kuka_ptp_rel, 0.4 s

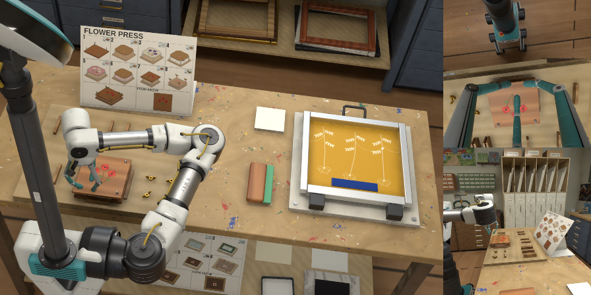R joints 96 20 -79 130 99 -98 58, 385 57 115, 0 0 -100, 60 80 0, 32, tips 0 -22 199, 20 12 200, -19 11 200. Torso joints 305. Base. Camera -651 -411 1695, 62 3 -78, 12 -99 6

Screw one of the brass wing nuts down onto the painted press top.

PTP_REL {A1 -3.09, A2 9.42, A3 2.47, A4 3.15, A5 -0.72, A6 -1.93, A7 -53.53}
GRIP(31.7)
